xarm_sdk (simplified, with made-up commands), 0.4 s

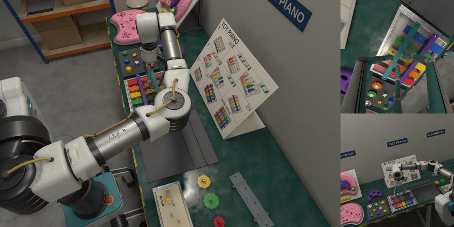R 519 185 71, 0 0 -100, -98 18 0, 33, tips 0 -23 199, 20 12 199, -19 12 199. Base. Camera 304 -490 812, 22 54 -82, 90 -44 -5
arm.set_servo_cartesian([519.1, 185.4, 70.8, -179.9, 0.0, -100.3])
arm.set_gripper_position(162)
arm.move_thumb(0.0, -23.0, 199.4)
arm.move_index(20.4, 11.6, 199.4)
arm.move_middle(-19.5, 11.9, 199.1)
base.move(0.0, 0.0, 0.0)

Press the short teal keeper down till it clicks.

arm.set_servo_cartesian([530.6, 174.3, 69.6, -180.0, 0.0, -100.3])
arm.move_thumb(0.0, -22.9, 199.5)
arm.move_index(20.5, 11.5, 199.5)
arm.move_middle(-19.0, 11.9, 199.0)
base.move(0.0, 0.1, 0.0)
